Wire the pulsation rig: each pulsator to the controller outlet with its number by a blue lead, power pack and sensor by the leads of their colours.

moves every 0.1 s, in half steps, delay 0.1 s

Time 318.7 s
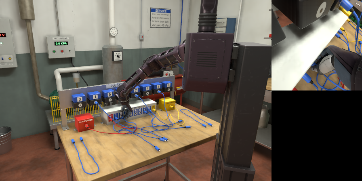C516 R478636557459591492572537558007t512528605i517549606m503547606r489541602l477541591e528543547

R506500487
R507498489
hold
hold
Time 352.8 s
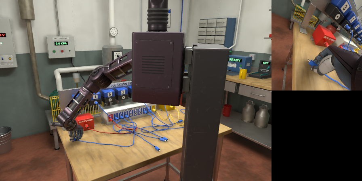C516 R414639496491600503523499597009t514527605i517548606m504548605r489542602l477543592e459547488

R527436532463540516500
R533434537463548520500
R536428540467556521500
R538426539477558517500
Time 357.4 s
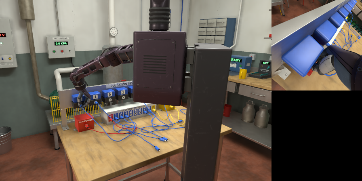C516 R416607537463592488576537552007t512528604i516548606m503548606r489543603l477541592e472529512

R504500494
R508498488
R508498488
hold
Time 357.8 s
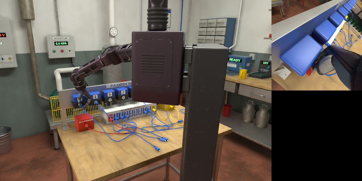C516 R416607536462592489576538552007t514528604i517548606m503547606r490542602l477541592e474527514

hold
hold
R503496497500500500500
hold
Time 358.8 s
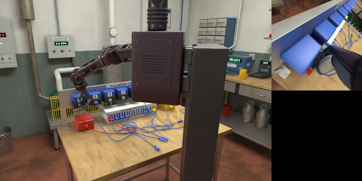C516 R416607536462592489576538553007t514528605i517548606m503547606r490542602l477541592e474527514

hold
R501498497
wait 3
Rt504538478i499475488
Rt502527487i500484493m501494496r500502499l498505501
Rt499506497i500500498m500505499r499509500l498513501
Rt498492500i500511499m500511499r499514501l499517500
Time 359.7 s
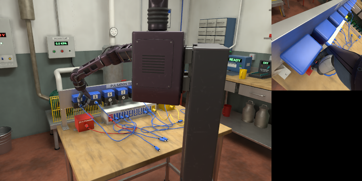C516 R416607536462592489576538553008t514528604i518549606m503548606r490543602l476544592e473528513

Rt498490500i500510499m500511500r500515500
Rt499489500i500510499m500509500l501507499
Rt500495500i500503500m500503500l501505500
Rr500502500l501503500
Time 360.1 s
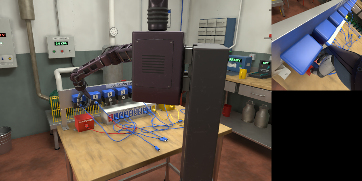C516 R416607536462592489576538552030t512518604i518561605m503561605r489559602l476560592e473528513

R503498497
R507496495t500501500
R512492491
R517482487
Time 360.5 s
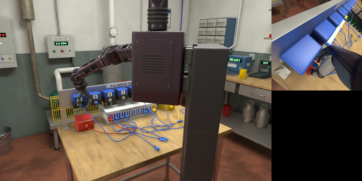C516 R417606536462592489576538552029t513519604i518560605m503560605r489560602l477562592e475527515

R525474482500502500500
R538470471500508500500
R556474462500516500500
R578484458500530500500
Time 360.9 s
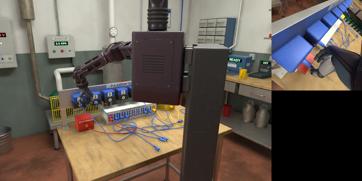C516 R423602531462592491578538549028t513519604i518560605m503560605r489560602l477562592e482521520

R596498460500544500500
R609510467500558500500
R616518473500566500500
R617522477499570498500
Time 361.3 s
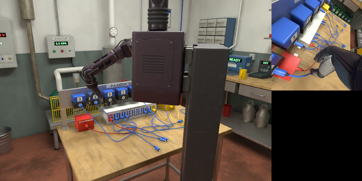C516 R443602525460592505590538520028t513519604i518560605m503560605r489560602l477562592e497520527

R610522480499566498500e567504518
R594518482499556498500
R572512486499544498500
R543508490501528497500
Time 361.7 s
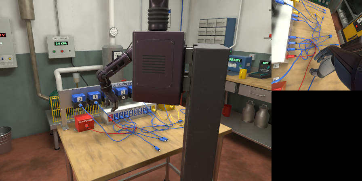C516 R465606522466592521590538480028t513519604i518560605m503560605r489560602l477562592e510521530

R521504494502514499500
hold
R502500499
hold
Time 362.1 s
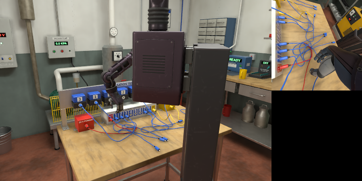C516 R469607521469592525588538472028t513519604i518560605m503560605r489560602l477562592e512521531

hold
B499499499
B494493493
B486483484
B477472473
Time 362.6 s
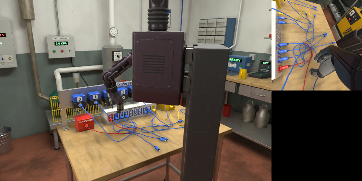C516 R473607524470592526588537470028t513519604i518560605m503560605r489560602l477562592e518521533

B469463463
B462457456
B460454454
B460455454
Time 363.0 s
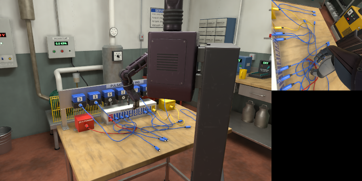C516 R504607541472592528584538461028t513519604i518560605m503560605r489560602l477562592e553521546

R496498493500500500500 B464459458
B468463463
R497498495 B476472472
B485482482
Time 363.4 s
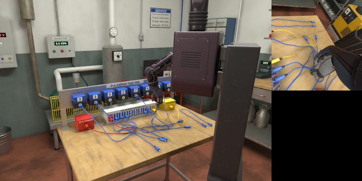C516 R539607554475592531579538451028t513519604i518560605m503560605r489560602l477562592e585521553

B494493492
hold
hold
hold
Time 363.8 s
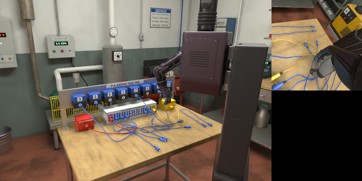C516 R544607555476592532578538450028t513519604i518560605m503560605r489560602l477562592e588521554

hold
hold
hold
hold
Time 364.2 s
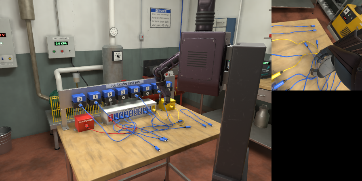C516 R545607556476592532578538449028t513519604i518560605m503560605r489560602l477562592e589521553

hold
hold
hold
R505502496499502498500
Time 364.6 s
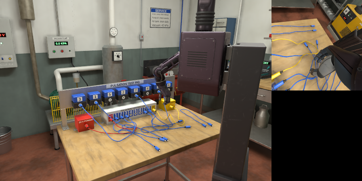C516 R544607556476592532578538450028t513519604i518560605m503560605r489560602l477562592e589521553

R509506496498508497500
R525514494495518494500
R540524491492530489500
R559536489485542483500
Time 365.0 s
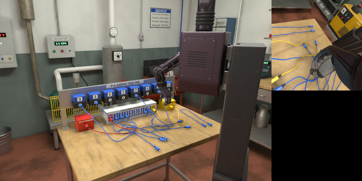C516 R549609555483593531574533442028t513519604i518560605m503560605r489560602l477562592e590522553

R572546487480552480500
R579550487477558482500
R582552487475560483500
R582552487475558486500
